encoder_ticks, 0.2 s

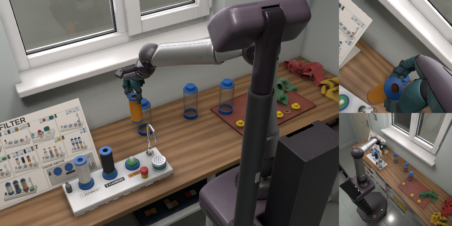R joints 2 10 32 99 -27 42 38, 514 205 1116, -2 1 -100, 99 10 -1, 39, tips 15 19 124, 24 72 125, 6 73 125, -10 43 56, -22 42 51. Torso joints 666. Base. Camera -507 595 1868, 70 -37 -61, -49 -87 -4
2069,2160,2416,3170,1739,2521,2484,39,15,19,124,24,72,125,6,73,125,-10,43,56,-22,42,51,666,0,0,2048

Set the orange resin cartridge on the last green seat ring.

1967,2188,2400,3218,1602,2518,2712,24,16,30,122,24,67,124,6,68,124,-11,43,55,-21,41,52,667,0,0,2048
